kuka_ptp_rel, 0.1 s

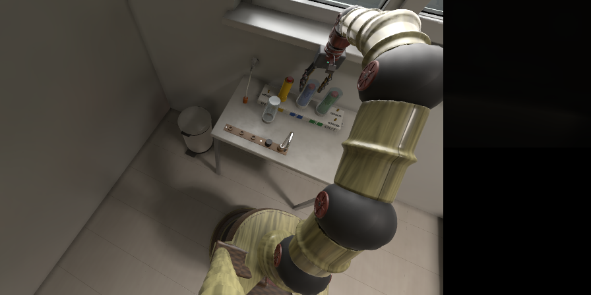R joints -1 27 20 67 0 66 -4, 726 13 879, 0 0 -100, 8 -100 0, 67. Torso joints 34. Base. Camera 37 211 1504, 41 13 -90, 31 -95 0

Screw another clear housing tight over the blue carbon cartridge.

PTP_REL {A1 -0.02, A2 0.15, A3 -0.04, A4 -0.12, A5 0.03, A6 0.05, A7 -11.63}
